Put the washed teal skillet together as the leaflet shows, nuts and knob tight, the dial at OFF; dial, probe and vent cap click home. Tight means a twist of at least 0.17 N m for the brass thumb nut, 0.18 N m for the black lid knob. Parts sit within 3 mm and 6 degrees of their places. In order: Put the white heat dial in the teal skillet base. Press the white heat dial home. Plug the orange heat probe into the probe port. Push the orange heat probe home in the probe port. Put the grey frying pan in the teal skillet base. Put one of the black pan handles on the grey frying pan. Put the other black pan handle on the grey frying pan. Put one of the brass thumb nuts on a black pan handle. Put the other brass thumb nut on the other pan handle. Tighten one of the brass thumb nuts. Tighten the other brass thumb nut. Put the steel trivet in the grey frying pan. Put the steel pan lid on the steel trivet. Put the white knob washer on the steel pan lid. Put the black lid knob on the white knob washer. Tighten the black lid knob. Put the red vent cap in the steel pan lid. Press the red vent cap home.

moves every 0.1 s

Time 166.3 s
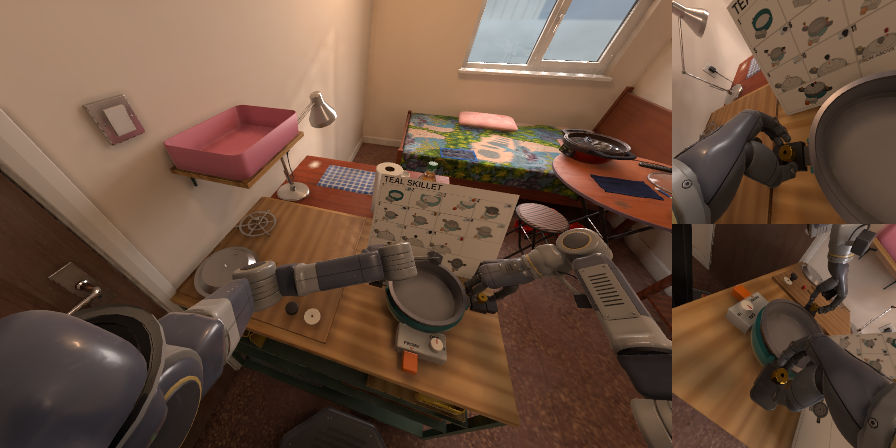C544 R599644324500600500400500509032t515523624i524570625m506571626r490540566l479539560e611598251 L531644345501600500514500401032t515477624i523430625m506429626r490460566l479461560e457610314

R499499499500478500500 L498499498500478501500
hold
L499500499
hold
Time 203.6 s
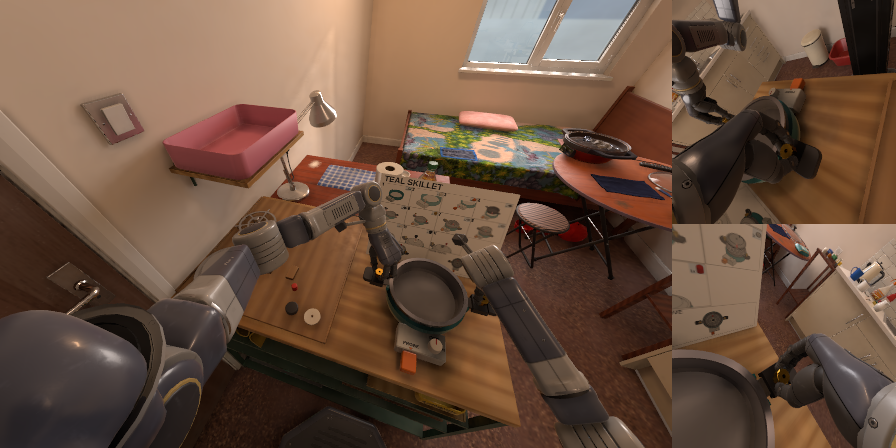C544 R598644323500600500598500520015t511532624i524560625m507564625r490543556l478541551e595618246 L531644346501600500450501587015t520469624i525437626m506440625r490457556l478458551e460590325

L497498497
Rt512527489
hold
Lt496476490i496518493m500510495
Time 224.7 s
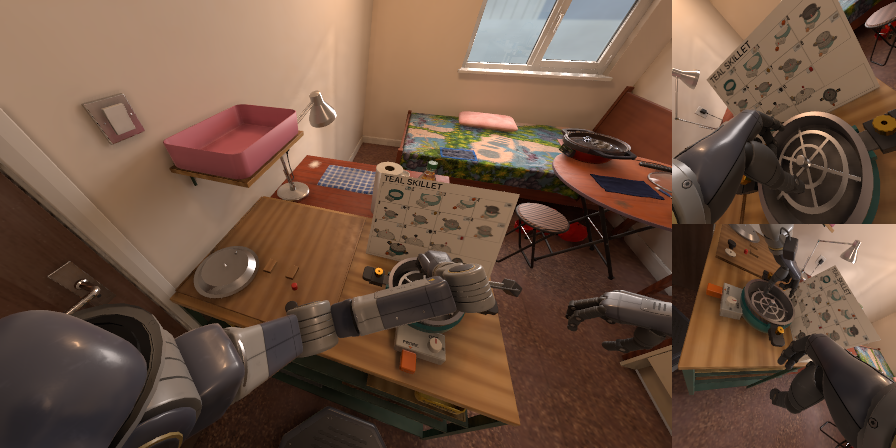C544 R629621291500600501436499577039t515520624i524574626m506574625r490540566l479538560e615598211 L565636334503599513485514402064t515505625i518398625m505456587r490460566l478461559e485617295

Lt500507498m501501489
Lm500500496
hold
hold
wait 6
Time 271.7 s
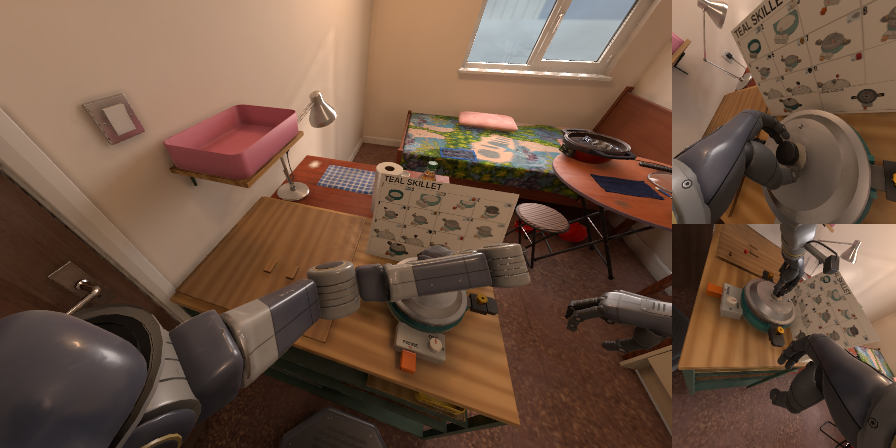C544 R629621291500600500436499577039t515520624i524574626m506574625r490540566l479538560e615598211 L565634335500600500533500406045t515483625i523423626m506423626r490459564l478460558e496597305

Lr500500502
Lt500494500i500506500m500505500l501501502
L498499499500499501500
L498498499i500506500m500505500l501501501
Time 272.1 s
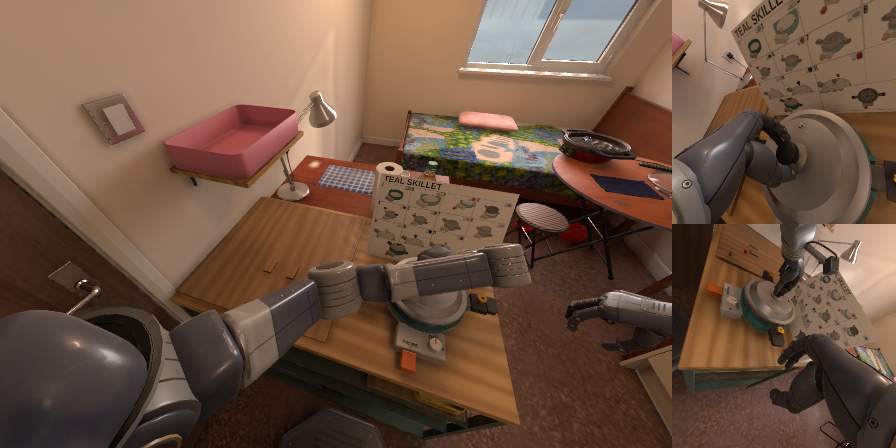C544 R629622291500600501436499577039t515520624i524574626m506574625r490540566l479538560e615598211 L564634335499600500534500406036t515479625i523428626m506427626r490459566l479461560e496597305

Lt500495500i500506500m500506500
Lt500500499i500506500m500506500
Li500501500m500506500
Lt501491498i500505498m500503498l500500499
Lt501482497i499507498m500504498r500500497l500500497
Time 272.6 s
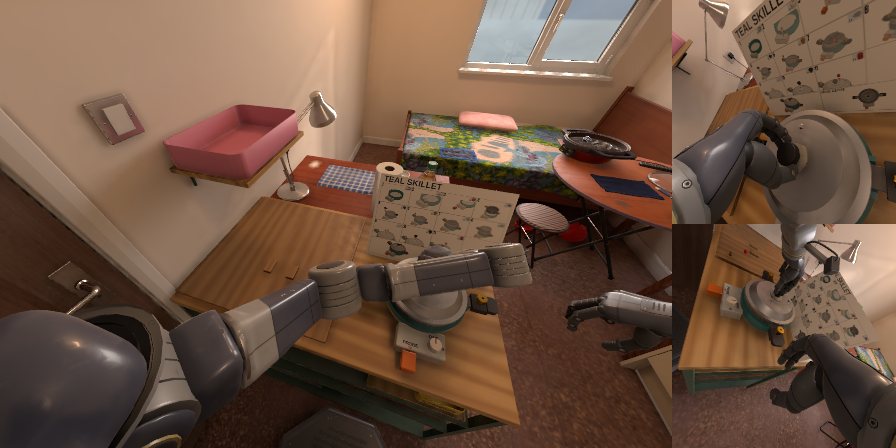C544 R629622291500600500436499577039t515520624i524574626m506574625r490540566l479538560e615598211 L564633335499600500534500406033t515480624i524431626m506432626r490459566l479461560e497597305

Ll501500497
Lm500505498r500500497
Li499508498r500500497l501499497
Lm500506498
Lr500500497
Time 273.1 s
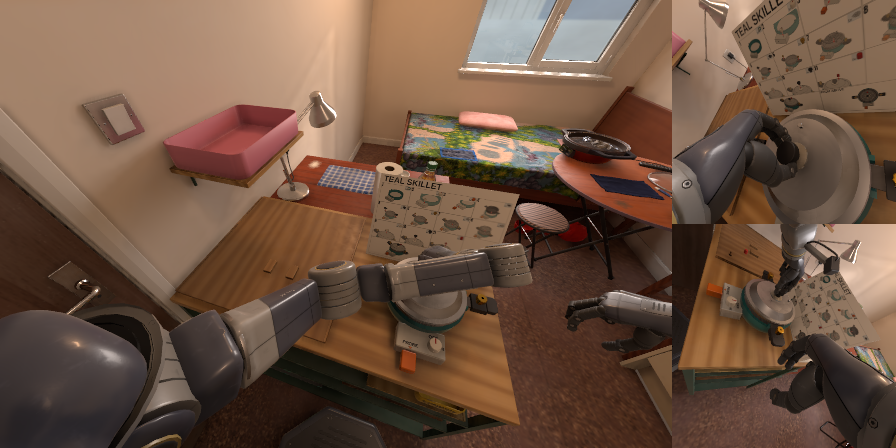C544 R629622291500600501436499577039t515520624i524574626m506574625r490540566l479538560e615598211 L564633335499600500534500406030t515477624i524431626m506431625r490459562l479460555e496597305

L499500500r500500497l500500498
L499500500500506500500
L499500499500518500500t502485497r500499497l500500498
L498500499500532499500
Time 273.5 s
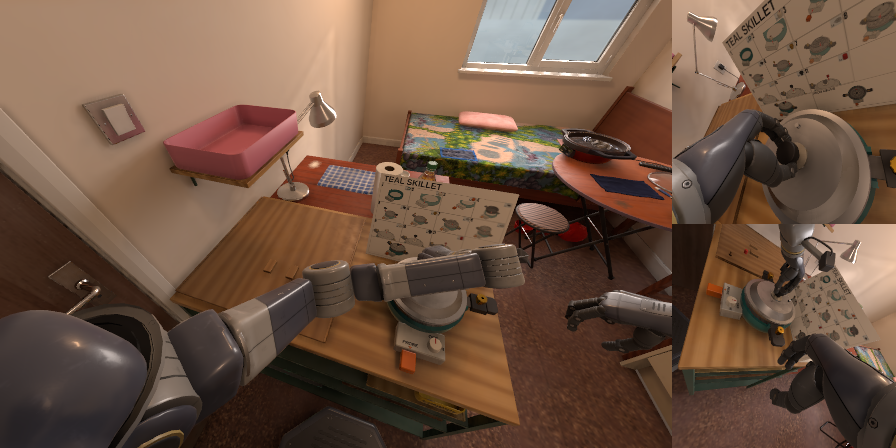C544 R628622291500600501436499577039t515520624i524574626m506574625r490540566l479538560e615598211 L564634335499600500516500401030t515477624i524431626m506431625r490459558l479460552e494598306

L498500500500545499500t502484496m500507498l500499499e460516518
L498500500500552500500t501483496i499509498r499499499l500499499
L498500499500553500500t501481495i499510497m500508497e457509516
L499501499500554500500t501480494i498511497r499499499l500499499
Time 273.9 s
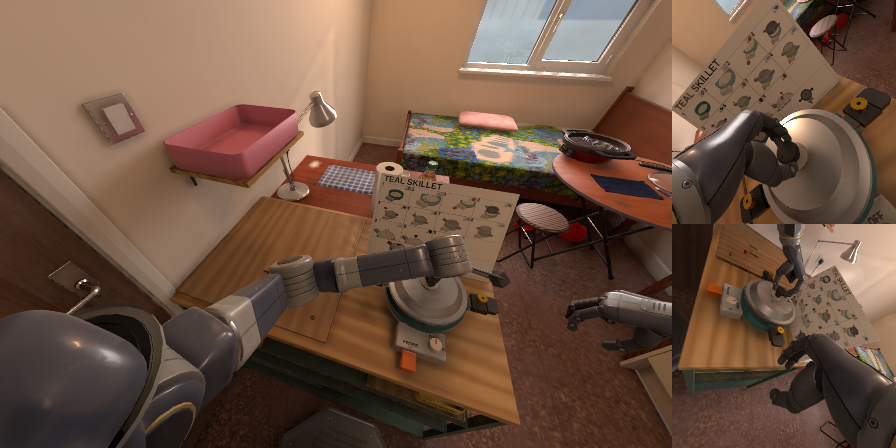C544 R629621291500600501436499577039t515520624i524574626m506574625r490540566l479538560e615598211 L565633335499600500444500417030t516476624i524431625m506431625r490458557l479459551e476604314

L499500499499554500500m500509497r500499499
L499500499499552500500
L499500499500549499500
L499500499500548499500
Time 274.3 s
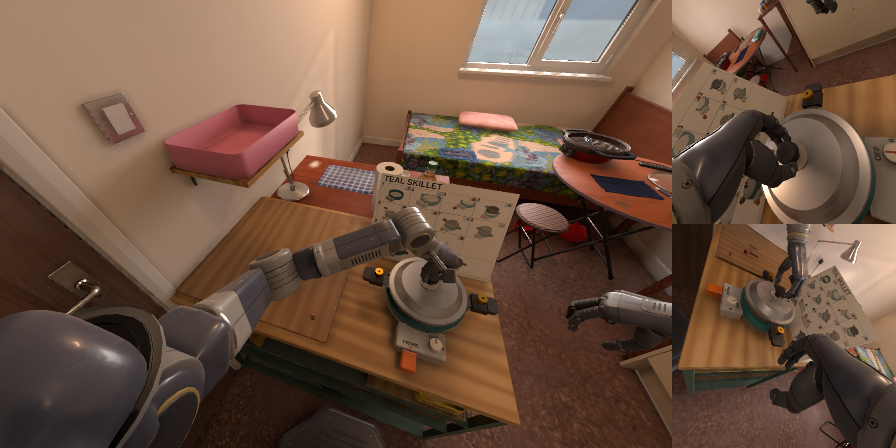C544 R629621291500600501436499577039t515520624i524574626m506574625r490540566l479538560e615598211 L565634334499600501402500479030t516476624i523431625m506431625r490457556l478458551e465604318

L499500499499547499500e504481511
L499500500499547500500
L498500500500548500500
L498500500500549500500
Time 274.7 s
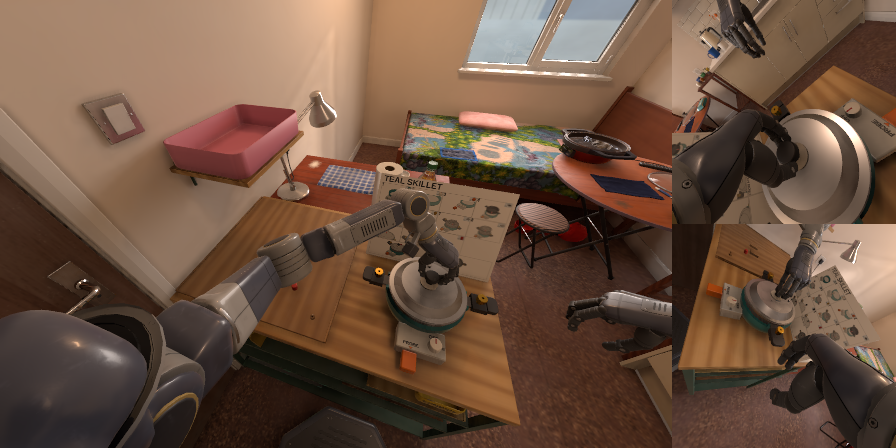C544 R629621291500600501436499577039t515520624i524574626m506574625r490540566l479538560e615598211 L565634335500600500412499548030t516476624i523431625m506431625r490457556l478458551e471595321

L499500499500543499500t500480495
L499500499500535499500
L499499499500523500500
hold
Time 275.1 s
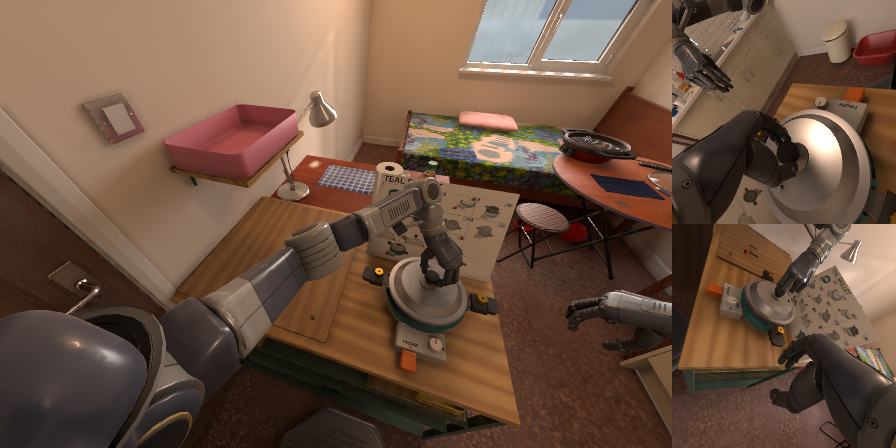C544 R629621291500600500436499577039t515520624i524574626m506574625r490540566l479538560e615598211 L565633335500600500441500581030t516476624i523431625m506432625r490457556l478458551e487585318

hold
hold
hold
hold
L498499498
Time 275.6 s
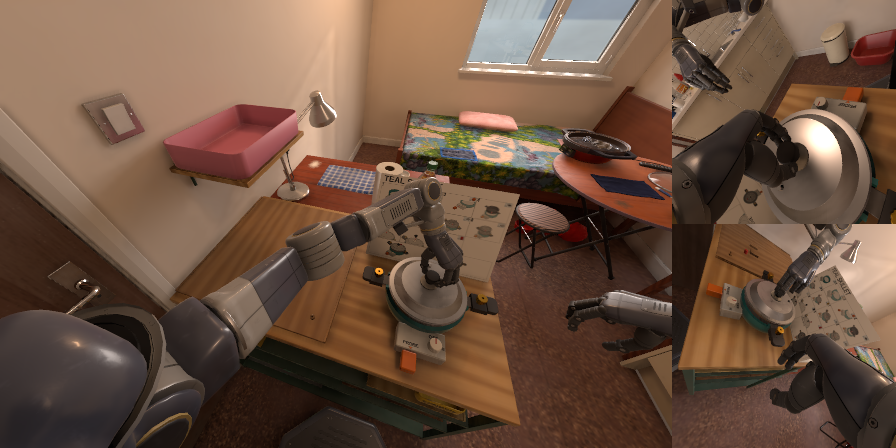C544 R629621291500600501436499577039t515520624i524574626m506574625r490540566l479538560e615598211 L565633335500600500441500581030t516476624i523431625m506431625r490457556l478458551e488584318

L497499498
hold
hold
Lt499482495i499510497m500508497
Lt500492498i500504499m500504499
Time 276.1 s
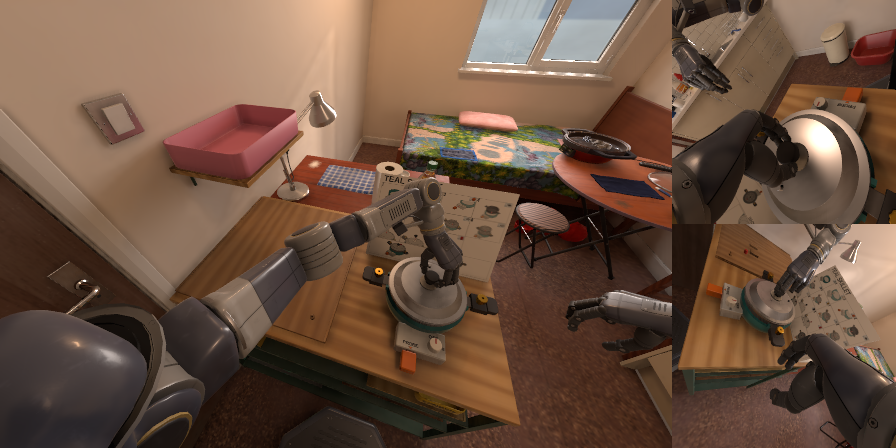C544 R629621291500600501436499577039t515520624i524574626m506574625r490540566l479538560e615598210 L564633334500600500441500581030t515476624i523431625m506431625r490457556l478458551e487585318

Lt500501500i500499500m500499500
Lt501502500i500498500m500498500
Lt500503500i500497500m500497500
L498499499500497499500t500503500i500496500m500496500
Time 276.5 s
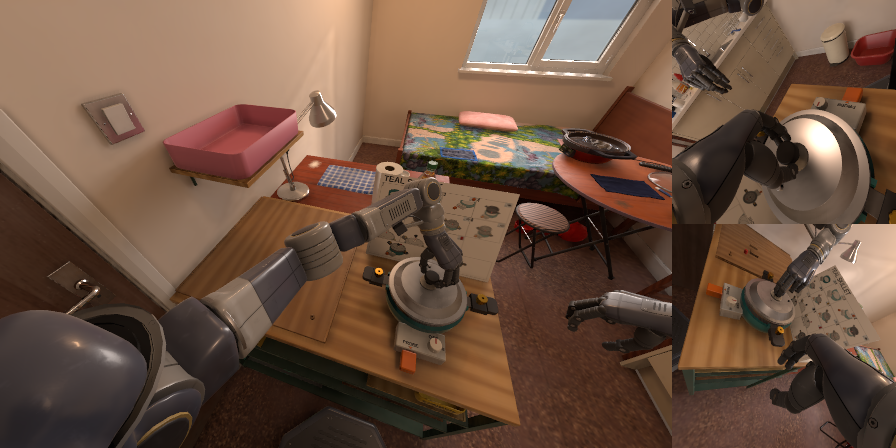C544 R629621291500600501436499577039t515520624i524574626m506574625r490540566l479538560e615598210 L564633334500600500441500581035t515479624i524429625m506429625r490457556l478458551e487585318

L498499499501487499500t500505500i500494500m500494500r500502502l500501501
L497499499501476500500r500502506l501502505e470518508
L497500499500464500500t500502500r500500505l500501504
L498499499500454500500r500501503l500501503
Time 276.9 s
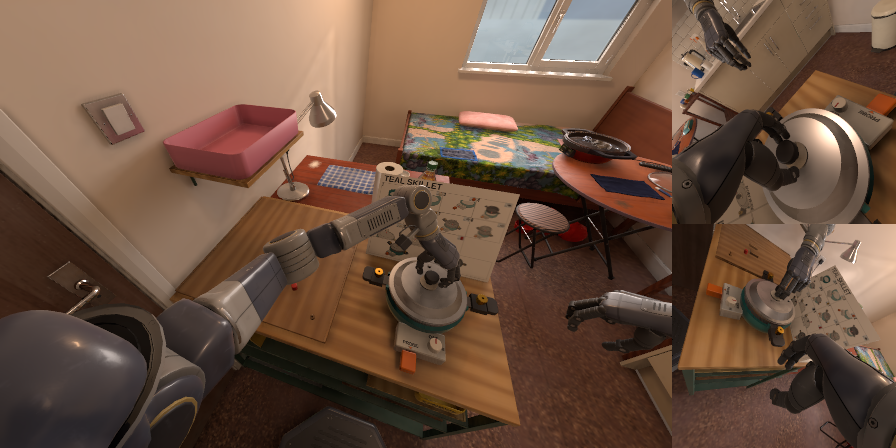C544 R629621291500600500436499577039t515520624i524574626m506574625r490540566l479538560e615598210 L564634335500600501417499556045t515483624i524423625m507423625r490459561l479460555e475592321

L499499499500451500500r500500502l500500502
L500499498500452499500r500500502e479523492
L500499498500452499500r500500502
L499498498499451499500r500500502l500500502
